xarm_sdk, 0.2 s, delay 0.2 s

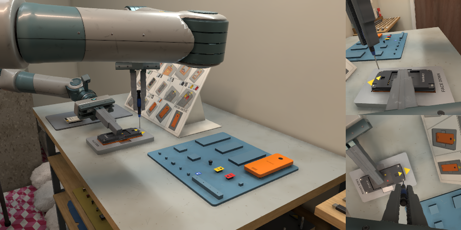R 549 -272 118, 0 1 -100, 57 -82 0, 12. L 505 -216 40, -27 -90 -33, -96 29 0, 0. Base. Camera -183 -811 402, 82 47 -33, 50 -87 0
right.set_servo_cartesian([549.0, -272.1, 118.1, -179.8, -0.3, 35.1])
right.set_gripper_position(80)
left.set_servo_cartesian([504.7, -216.3, 39.6, -179.5, -70.5, -107.2])
left.set_gripper_position(0)
base.move(0.0, 0.0, 0.0)

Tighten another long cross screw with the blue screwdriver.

right.set_servo_cartesian([548.7, -272.4, 112.9, -179.8, -0.3, 44.6])
right.set_gripper_position(1)
left.set_servo_cartesian([504.8, -216.0, 39.4, -179.5, -70.4, -107.2])
